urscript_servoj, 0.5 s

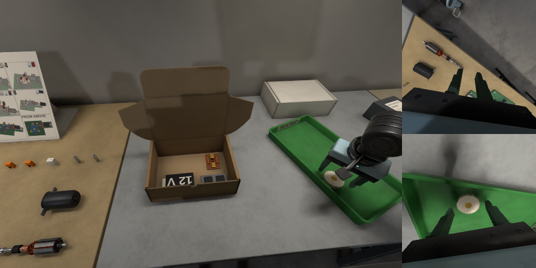R joints 103 79 -94 119 71 -79 90, 419 -430 37, 13 -14 -98, 73 68 0, 72. L joints 131 110 -91 135 96 -105 51, 252 473 170, 1 1 -100, -42 91 0, 30. Torso joints 437. Base. Head -5 46. Camera 177 -7 500, 69 -6 -72, -9 -100 0
servoj([1.8040, 1.3825, -1.6400, 2.0733, 1.2326, -1.3743, 1.5622]) # right
rq_move(88) # right
servoj([2.2859, 1.9260, -1.5954, 2.3646, 1.6772, -1.8295, 0.8827]) # left
rq_move(187) # left
set_torso([0.437])
set_base([0.000, 0.000, 0.0000])
set_head([-0.0876, 0.8039])

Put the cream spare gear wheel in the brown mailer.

servoj([1.8374, 1.3654, -1.7471, 2.0513, 1.1982, -1.3036, 1.5824]) # right
servoj([2.2882, 1.9231, -1.5916, 2.3643, 1.6806, -1.8325, 0.8858]) # left
set_torso([0.436])
set_base([0.000, 0.000, -0.0005])
